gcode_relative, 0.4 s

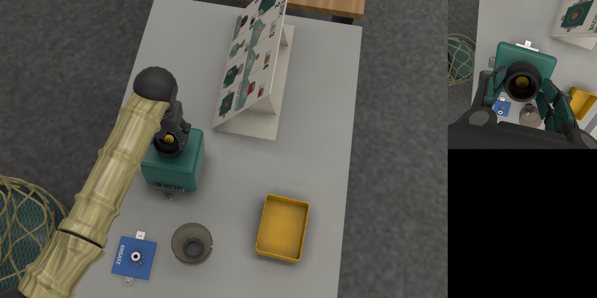R 750 93 223, 0 0 -100, 97 -23 0, 68. Camera 868 -387 1275, 1 39 -92, 100 -3 0

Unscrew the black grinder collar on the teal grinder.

G91 G1 X-0.1 Y0.4 Z0.2 A0.0 B0.0 C-44.8 S68.0
